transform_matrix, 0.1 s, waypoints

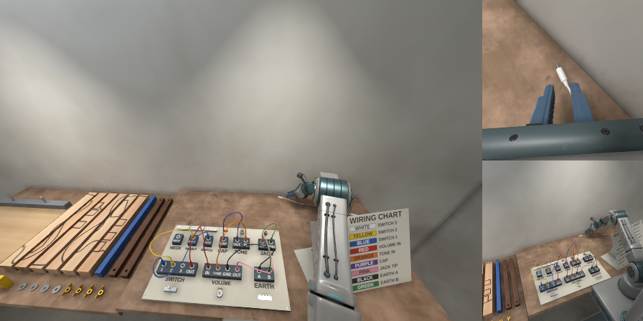R 768 -100 61, 41 55 -73, 80 -59 0, 21. Base. Camera 13 155 769, 85 5 -53, 6 -100 0
matrix: 0.434 0.805 0.405 0.768 0.586 -0.594 0.551 -0.100 0.684 -0.002 -0.730 0.061; gripper: 0.021
base: 0.000 0.000 0.000

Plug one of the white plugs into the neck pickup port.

matrix: 0.434 0.805 0.405 0.781 0.586 -0.594 0.551 -0.082 0.684 -0.001 -0.730 0.046
